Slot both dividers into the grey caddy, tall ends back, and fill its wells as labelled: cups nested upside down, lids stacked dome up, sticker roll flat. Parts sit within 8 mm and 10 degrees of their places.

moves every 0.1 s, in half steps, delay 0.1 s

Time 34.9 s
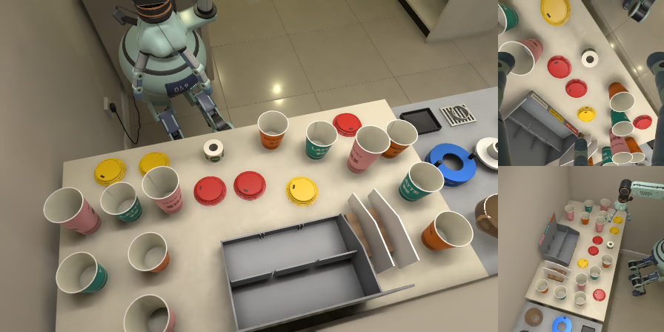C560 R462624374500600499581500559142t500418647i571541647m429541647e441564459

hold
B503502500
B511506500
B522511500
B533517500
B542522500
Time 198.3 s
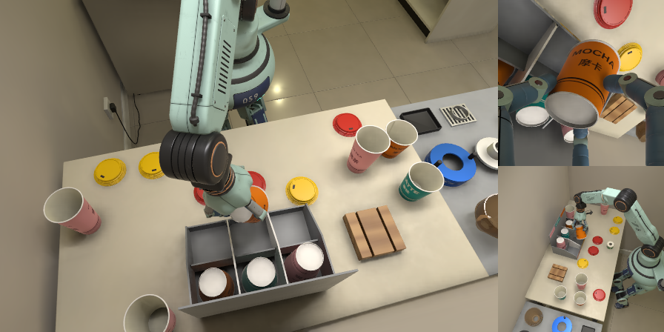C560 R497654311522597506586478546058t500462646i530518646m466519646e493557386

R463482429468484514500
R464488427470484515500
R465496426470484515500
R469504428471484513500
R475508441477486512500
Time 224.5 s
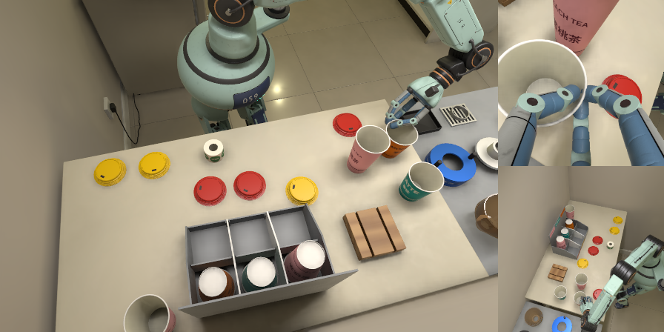C560 R607685392437566459456513589001t500490647i506504647m493504648e577592429

Rt500511495i488493492m512493492
Ri488493492m512493492
hold
R500496500
R499474497499498497500
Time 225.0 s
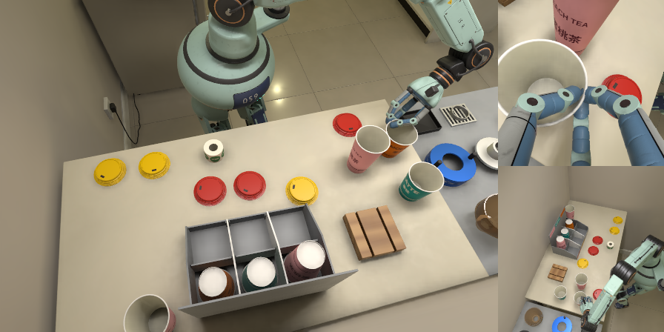C560 R607684392437567459456513589000t500492646i505503646m494504646e577592429

R497452493498496492500
R491442483494492483500
R488444474492488474500
R483444466492486470500t500506497i492495495m508495495
R477444461492486470500t500507497i491495495
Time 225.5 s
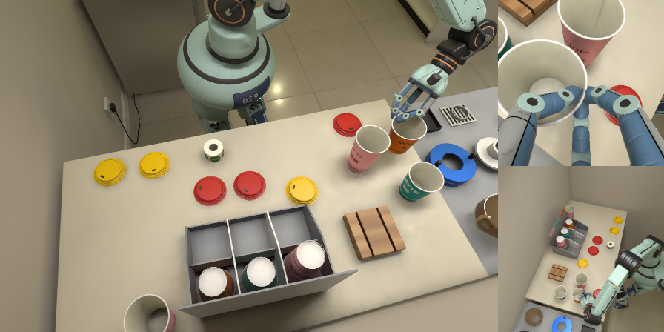C560 R605671387454574451452526584000t500492646i505503646m494504646e565571429

R471448455492486467500t500508496i490494494m510494494
R467452450492486467500t500507496i491495494m509495494
R457458444493486468500
R447464440494486466500t500507497i492495495m508495495
R434472435497486466500
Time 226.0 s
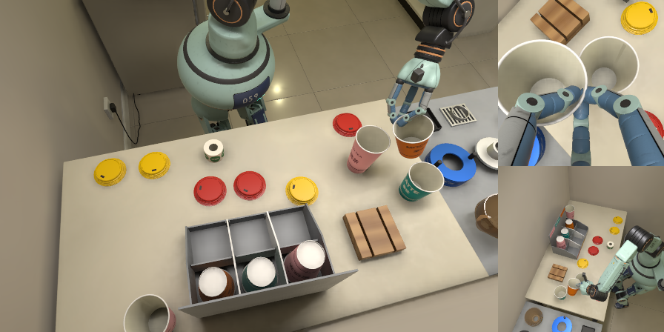C560 R595659372485579441453547575000t500491646i505504646m494504646e542550426

R422482435499486467500t500508496i491494494m509494494
R414490437502488469500t500507496
R408494443506490471500t500508496i490494494m510494494
R405502453511490474500t500509495i489493493m511493493
R400510464517492475500i488493492m512493492
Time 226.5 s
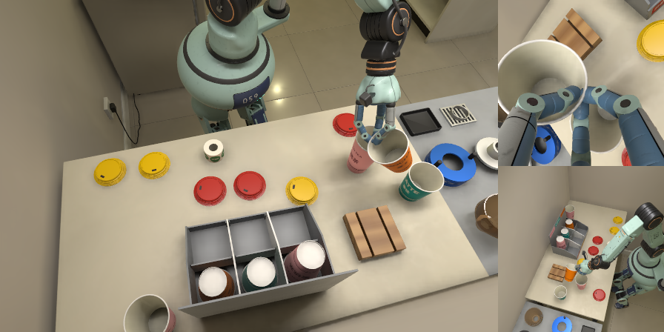C560 R572656356515582444460557572000t500492646i505504646m494504646e517539425

R398522479524492479500t500506497i492495495m508495495
R401534494527492481500t500507497i491495495m509495495
R409546511529490482500t500508496i490494494m510494494
R416554524530488485500t500509495i489493493m511493493
R422560533531488488500i488493492m512493492
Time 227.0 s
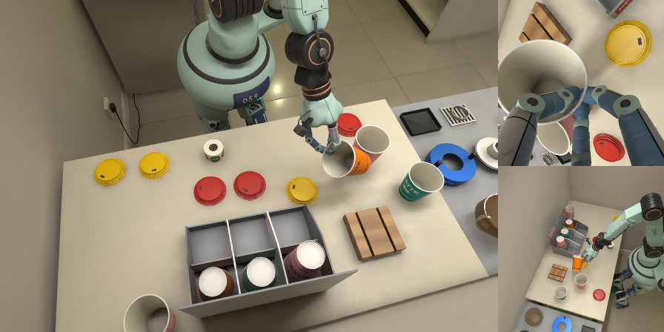C560 R546666356534588467462545581000t500492646i505504646m494504646e507538421

R425560537532486489500t500509495
R429556537531486491500
R433552534533484492500
R438546530532482493500
R440540527533482496500
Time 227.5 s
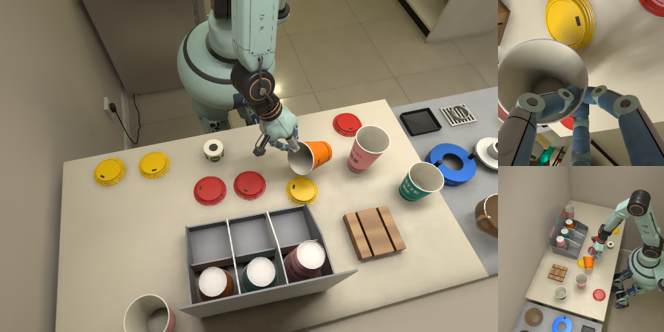C560 R528681367545589500453524585000t500492646i505504646m494504646e502545403

R442538526533482496500
R446536524531484495500
R456536518525486497500
R469540512519488500500t500508496i490494494m510494494
R484542507512492500500t500506497i492495495m508495495
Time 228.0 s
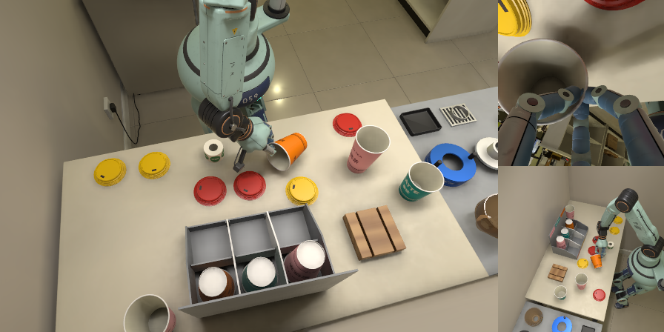C560 R515691374546584528442505581000t500492646i505504646m494504646e494557386

R493538503t500505498i494496497m506496497
R499522502502500501500t500502499i498499499m502499499
Rt500499500i501500500m499500500
Rt500497500i502501500m497501500
Rt500495499i504502499m496502499
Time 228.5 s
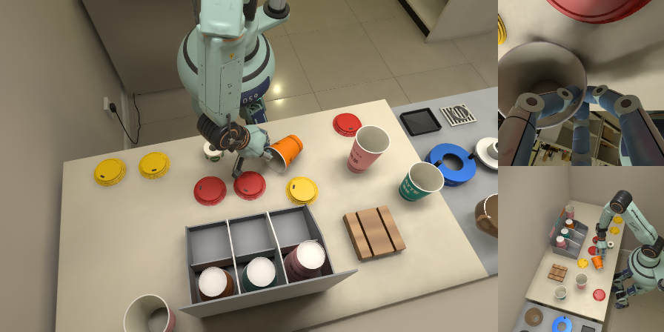C560 R514696374546583531441502581003t500489647i507505647m492505647e494562381

Rt500488500i511506500m490506500
Rt500490500
Rt500494500
Rt500499500
Rm499500500
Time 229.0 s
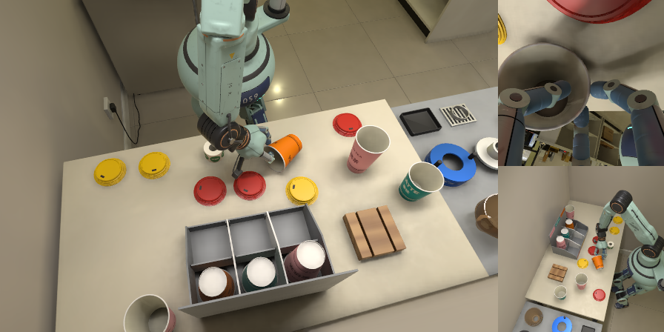C560 R514696374546583531441502581025t500479646i517511647m483511647e494562382

hold
hold
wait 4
R486490485
R473480472497500501500t500494500i506503500m495503500
R482474475489498503500t500482500i516509500m484509500
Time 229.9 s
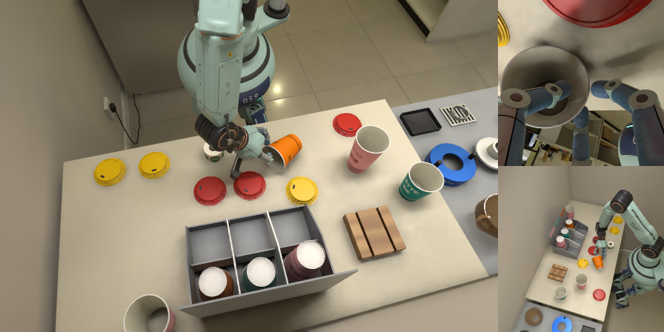C560 R511694371546584530441503581028t500478646i519511647m481511647e492561382

R501468487478498506500t500473500i524513500m476514500
R520460493470498508500
R529458494466498510500
R535460493465498512500
R537464492465496512500
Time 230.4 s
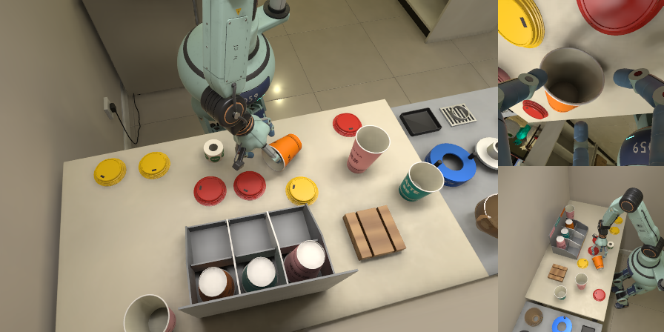C560 R516684368538592507439519576081t500451646i542524647m458524647e498547399

R543470491467496513500
R547476488467494515500
R548484489470492519500
R550490490471492522500
R551498493472490523500
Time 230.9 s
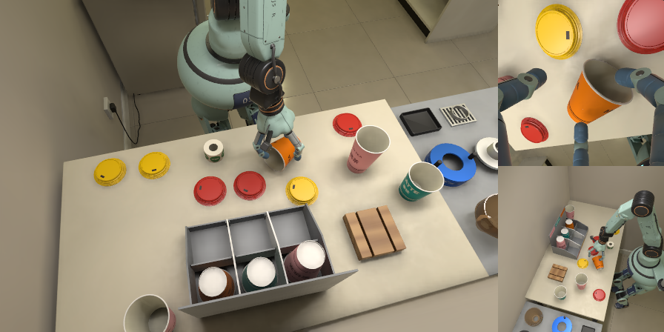C560 R529679364521596479429530563082t500451646i542524647m458525647e507541414

R550506498474488524500
R552510503476488525500
R549512511477490526500
R545512518476490528500
R539514524476490528500
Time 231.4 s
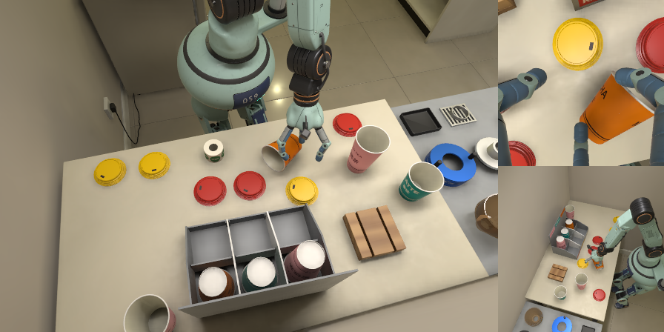C560 R541682365502592461417523551082t500451646i542524647m458525647e519543415

R536514529478492529500
R532514533479494532500
R526512534482496534500
R519512535485498533500
R512514535486500536500
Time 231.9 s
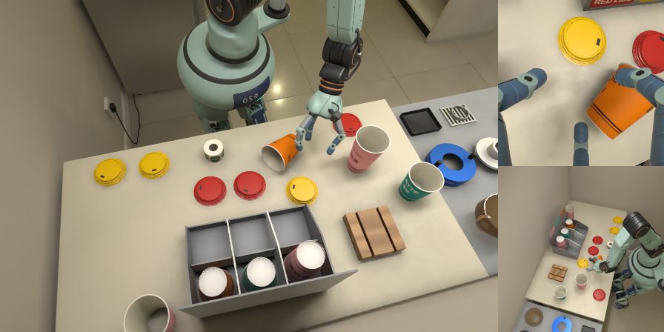C560 R548685374478581445410505544082t500451646i542524647m458525647e538551418

R504516533486500536500
R500516531488500535500
R496516526488502535500
R493516524487502537500
R491516523490502536500
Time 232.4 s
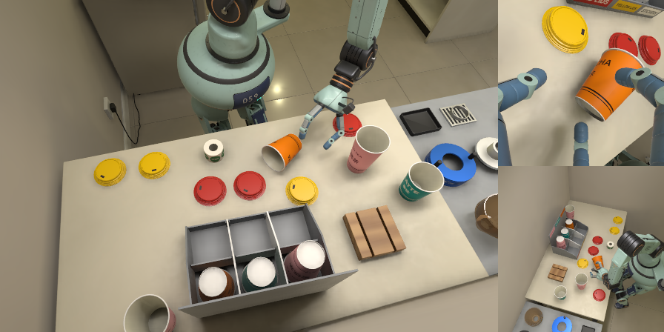C560 R547689382453562437413480546082t500451646i542524647m458525647e557565422

R489514522490502536500
R486514520488502535500
R484514519488502535500
R485514517491502534500
R487510513493502528500
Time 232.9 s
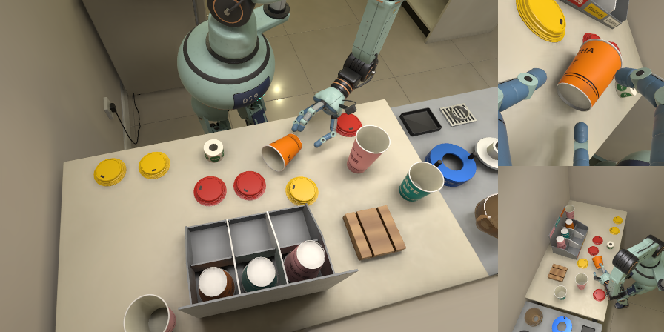C560 R543692387435538434425458550082t500451646i542524647m458525647e571582425

R490508508493502519500
R493504503497502510500
hold
hold
hold
R487516487500498500500
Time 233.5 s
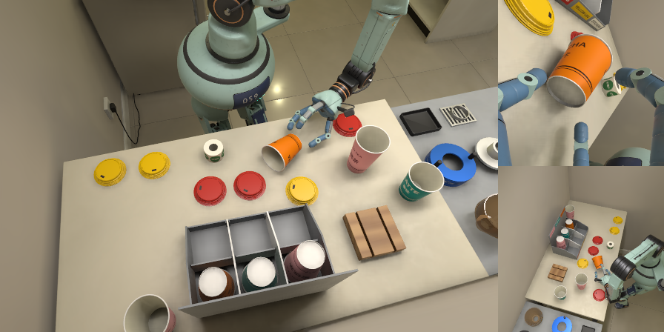C560 R541692388431530434429452552082t500451646i542524647m458525647e574587425

R473530475t500505500i496498500m504497500
R467528469
R469516470t500505500i496498500m504497500
R481506482t500505500i496498500m504498500
Rt500505500i496498500m504498500
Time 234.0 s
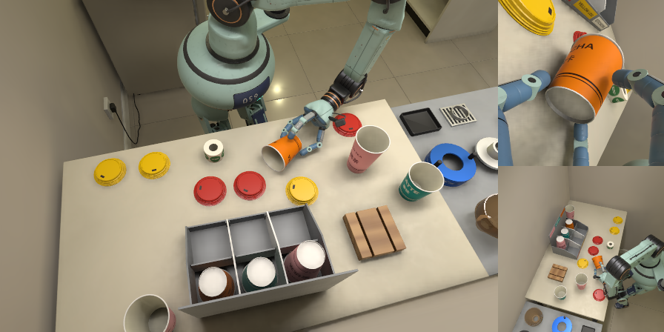C560 R534698382431529433429452552072t500456647i539522647m461522647e574592418

Rt500505500i495497500m505498500
Rt500501500i495497500m501500500
Rt500499500i495497500
Ri495497500
Rt500504499i497498499m504497499
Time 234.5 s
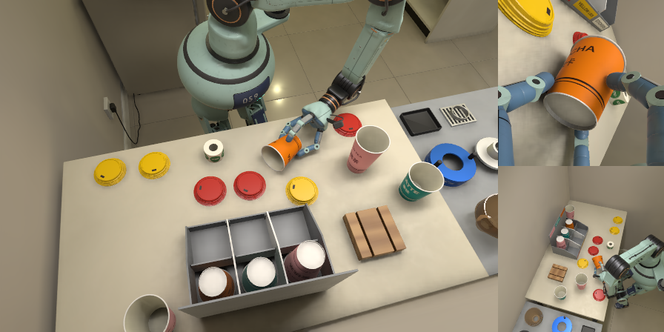C560 R534698381432530433429452552065t500459647i533519647m464522647e574592418

Rt500508499i493496498m509495498
R500496500t500510498i489494496m512493497
R499476497i490495497m510494498
R499456495499504497500t500507498i492496498m508494498
R495452485498510492500t500506499i496498499
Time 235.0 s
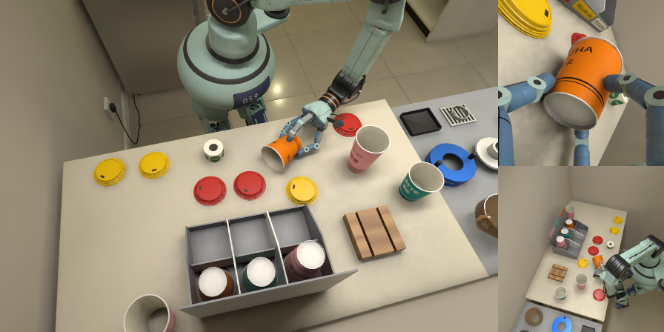C560 R534694381432530433429452552058t500461646i529517645m466521646e571587418

R491458472498518485500i498498500m507494499
R489466461495524481500
R487468455494528478500t500505499i498499500m506494499
R483468450494528475500
R481470449494528475500m505494498
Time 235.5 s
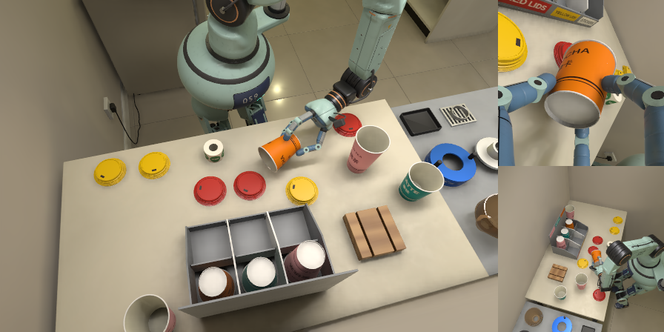C560 R531684372425540447434466567058t500462646i529516646m467521646e558573410

R481470447493528477500
R482470445493528477500
R479470446492526474500m504495499
R477470444492526474500
R477468444494526475500
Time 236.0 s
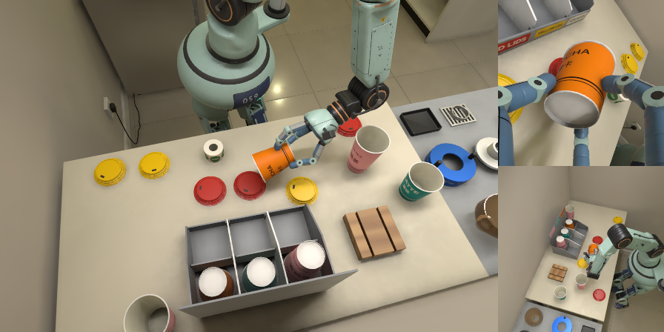C560 R525676358425554463448485584057t500462646i529516646m467520646e542562403

R477470444494526475500
R476470443492526474500
R475470445491526476500
R475470445491526476500
R475472445490524473500
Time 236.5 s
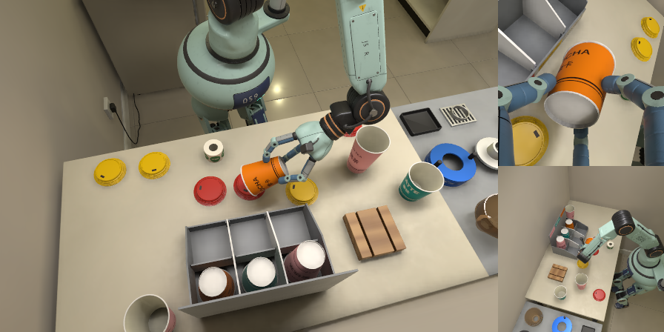C560 R518667342433571478472503596057t500462646i528517646m466519646e528555400

R473472444490524473500
R472470446490526473500
R472470446490526473500i499498500m505496499
R472472446489524475500
R471472448489524475500
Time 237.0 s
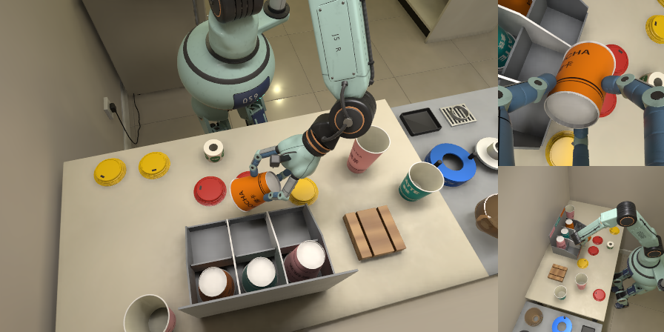C560 R510660327448584485498516599057t500462646i529516646m467519646e517552398

R469472447489524475500
R469474447489524475500
R469476447488524474500
R468476448488524474500
R468476448489526472500
